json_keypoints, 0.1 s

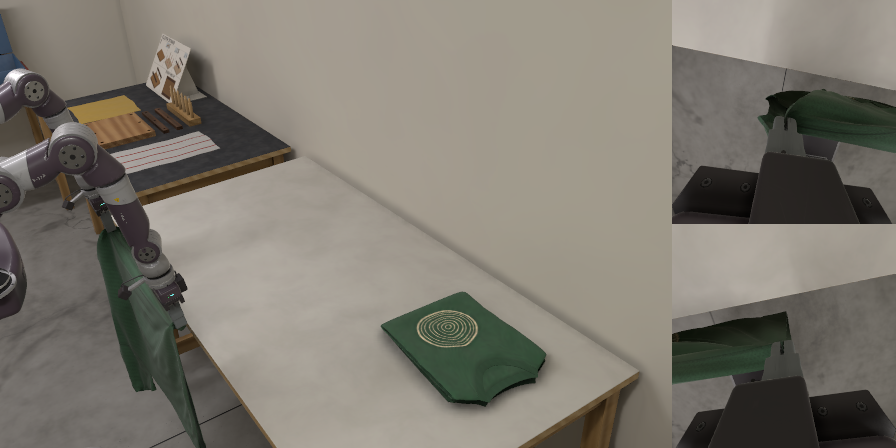R 428 -297 148, 14 -4 -99, -1 -100 4, 3. L 426 289 144, 13 3 -99, 0 -100 -3, 2. Base. Camera 108 -1618 1137, 44 75 -50, 84 -54 -6
{"right": {"points": [411.1, -292.5, 266.7, 428.5, -285.8, 147.6, 428.2, -308.7, 148.5]}, "left": {"points": [410.7, 285.3, 262.8, 426.2, 277.9, 143.5, 426.3, 300.2, 144.2]}, "base": [0.0, 0.0, 0.000]}

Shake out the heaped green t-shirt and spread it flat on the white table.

{"right": {"points": [413.2, -292.9, 266.7, 430.4, -286.7, 147.6, 430.1, -308.8, 148.5]}, "left": {"points": [411.9, 285.6, 262.7, 427.3, 279.4, 143.4, 427.3, 299.4, 144.1]}, "base": [0.3, 0.0, 0.000]}
